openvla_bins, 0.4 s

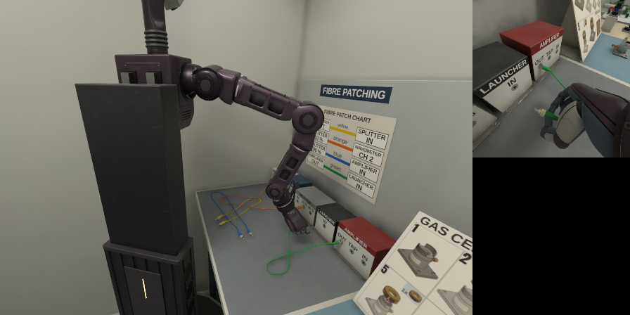R 245 267 818, 30 64 71, 45 56 -69, 2, tips 15 27 90, 16 46 92, 6 38 54, -8 36 48, -19 35 44. Base. Camera 576, 1 -94 -34

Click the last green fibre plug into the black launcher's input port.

155 133 133 136 159 145 0 128 128 128 128 128 128 128 128 128 128 128 128 128 128 128 128 128 128
